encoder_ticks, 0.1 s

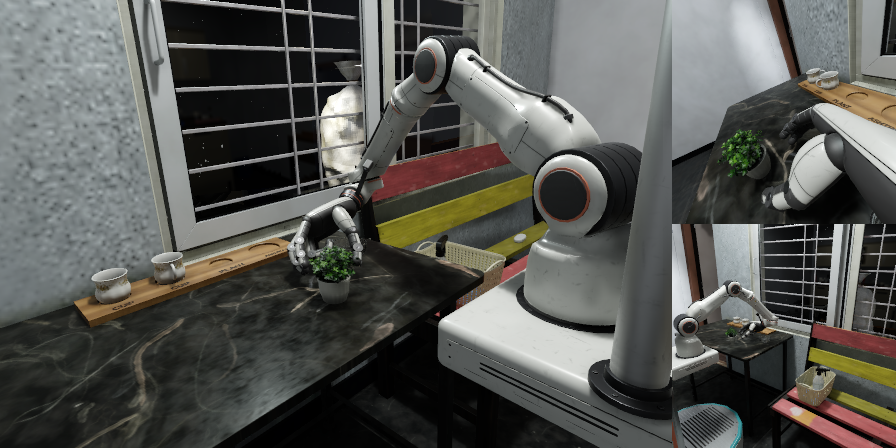R joints 13 52 83 -95 -105 137, 549 89 354, -68 43 -59, 53 85 0, 98, tips 21 7 177, 34 126 178, 9 126 178, -14 57 94, -31 55 85. Torso joints 435. Base. Camera -154 637 716, 74 -60 -29, -64 -76 -6
2198,2643,2997,962,849,3611,98,21,7,177,34,126,178,9,126,178,-14,57,94,-31,55,85,435,0,0,2048

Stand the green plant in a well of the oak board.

2190,2626,3036,957,873,3585,98,22,7,177,34,126,178,9,126,178,-14,57,93,-30,55,85,435,0,0,2048
